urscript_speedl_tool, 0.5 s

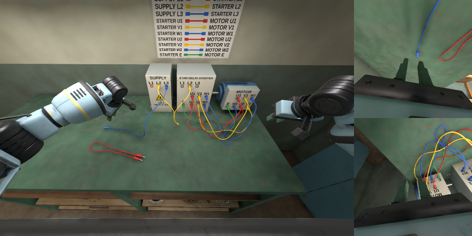R 389 341 323, 11 87 48, -97 0 22, 26. L -341 434 433, -47 87 12, -24 1 -97, 26. Base. Head 0 46. Camera 1348, 0 72 70, 100 0 0

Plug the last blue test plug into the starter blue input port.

speedl(in_tool([0.000, 0.000, 0.000, 0.00, 0.00, 0.00]), a=5) # right
rq_move(195) # right
speedl(in_tool([-0.012, 0.026, 0.103, -0.16, 0.01, -0.27]), a=5) # left
rq_move(195) # left
set_base([0.000, 0.000, 0.000])
set_head([0.00, 0.00])
